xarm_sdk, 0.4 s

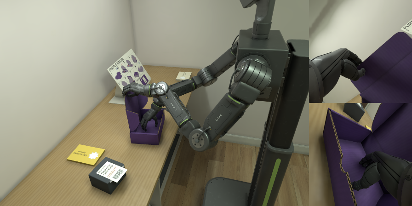R 553 15 815, 1 0 -100, 67 74 0, 59, tips 13 4 105, 18 76 105, 3 75 105, -11 76 102, -23 77 91. L 627 94 1072, 72 1 -70, -70 -1 -72, 5, tips 13 -35 101, 17 -51 104, 3 -53 104, -11 -54 102, -23 -56 92. Base. Camera 145 979 1629, 31 -79 -53, -94 -32 -7
right.set_servo_cartesian([553.4, 15.0, 814.6, 179.9, 0.3, 137.7])
right.set_gripper_position(625)
right.move_thumb(12.6, 3.7, 104.9)
right.move_index(17.8, 75.8, 105.3)
right.move_middle(3.0, 75.3, 104.9)
right.move_ring(-10.7, 75.8, 102.0)
right.move_little(-23.2, 77.3, 90.9)
left.set_servo_cartesian([627.4, 94.4, 1071.7, -134.3, 0.1, -89.4])
left.set_gripper_position(50)
left.move_thumb(13.4, -34.7, 100.9)
left.move_index(17.3, -51.3, 104.2)
left.move_middle(3.3, -52.7, 103.7)
left.move_ring(-10.9, -54.4, 102.5)
left.move_little(-22.8, -56.1, 92.0)
base.move(0.0, 0.0, 0.0)

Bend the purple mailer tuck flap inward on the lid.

right.set_servo_cartesian([551.5, 13.8, 806.5, 180.1, 0.2, 137.9])
right.set_gripper_position(649)
right.move_thumb(12.6, 1.7, 103.8)
right.move_index(17.8, 75.6, 105.3)
right.move_middle(5.0, 76.3, 105.9)
right.move_ring(-10.6, 75.7, 102.0)
right.move_little(-23.3, 77.5, 90.9)
left.set_servo_cartesian([625.3, 93.2, 1068.5, -130.7, 0.2, -89.4])
left.set_gripper_position(168)
left.move_thumb(12.3, -23.8, 104.5)
left.move_index(17.1, -54.2, 105.9)
left.move_middle(3.3, -48.1, 105.0)
left.move_ring(-11.0, -46.2, 102.5)
left.move_little(-22.8, -48.5, 92.1)
base.move(0.0, -0.1, 0.0)
